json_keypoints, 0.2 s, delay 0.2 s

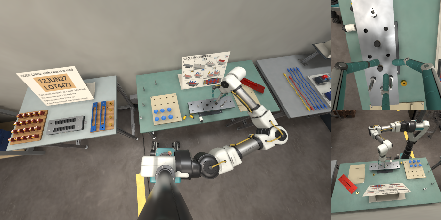R 521 -412 139, -1 0 -100, 90 -43 -1, 35, tips 0 -24 199, 20 12 199, -20 12 199. Base. Camera 99 -10 959, 36 1 -93, 1 -100 -1
{"arm": {"points": [522.5, -411.8, 259.2, 496.6, -400.2, 139.4, 545.9, -423.7, 138.9], "thumb": [0.0, -23.8, 199.0], "index": [20.3, 12.3, 199.4], "middle": [-20.3, 12.1, 199.3]}, "base": [0.0, 0.0, 0.000]}

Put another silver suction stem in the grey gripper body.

{"arm": {"points": [543.5, -292.4, 265.6, 517.5, -279.3, 146.0, 566.6, -303.8, 145.2], "thumb": [0.0, -23.9, 199.0], "index": [20.3, 12.4, 199.4], "middle": [-20.3, 12.3, 199.2]}, "base": [0.1, -0.1, 0.000]}
